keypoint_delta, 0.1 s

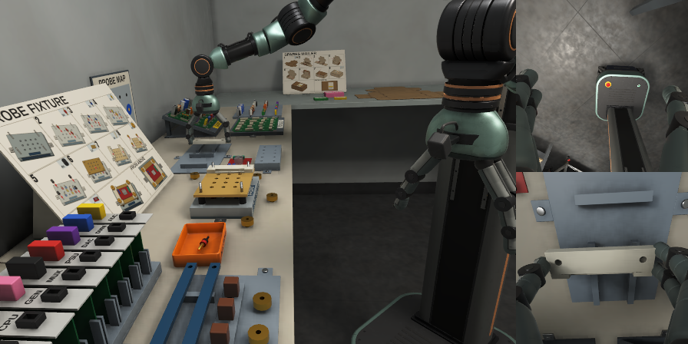R -179 298 1151, 0 100 0, -100 0 8, 107, tips 0 -64 146, 12 60 147, -12 60 147. L 249 234 424, 0 100 0, -61 0 79, 126, tips 0 75 145, 12 -74 147, -12 -74 147. Base. Camera 348, -2 35 94, 100 5 0

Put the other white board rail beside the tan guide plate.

R507473465486499501516499499t500518502i500487501m500485501 L501500500499500500499500500 B500500500
